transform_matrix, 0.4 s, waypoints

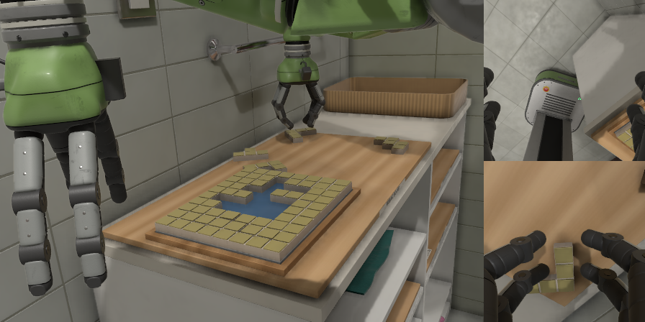R 417 -607 72, 3 -2 -100, 95 31 2, 32, tips 18 -24 147, 18 24 146, -18 24 147, -18 -24 147. L 555 131 168, 0 0 -100, 30 -95 0, 126, tips 18 74 147, 18 -74 147, -18 -74 147, -18 74 147. Base. Camera 356 451 330, 18 -93 -31, -98 -16 -8
right matrix: -0.306 0.952 0.025 0.417 0.952 0.306 -0.015 -0.607 -0.023 0.019 -1.000 0.072; gripper: 0.032; thumb: 0.018 -0.024 0.147; index: 0.018 0.024 0.146; middle: -0.018 0.024 0.147; ring: -0.018 -0.024 0.147
left matrix: 0.953 0.303 -0.001 0.555 0.303 -0.953 0.001 0.131 -0.001 -0.001 -1.000 0.168; gripper: 0.126; thumb: 0.018 0.074 0.147; index: 0.018 -0.074 0.147; middle: -0.018 -0.074 0.147; ring: -0.018 0.074 0.147
base: 0.000 0.000 0.000

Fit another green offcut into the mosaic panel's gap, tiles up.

right matrix: -0.334 0.942 0.030 0.418 0.942 0.334 -0.017 -0.616 -0.026 0.022 -0.999 0.059; gripper: 0.033; thumb: 0.018 -0.025 0.147; index: 0.018 0.024 0.147
left matrix: 0.953 0.303 -0.002 0.555 0.303 -0.953 0.001 0.132 -0.001 -0.001 -1.000 0.168
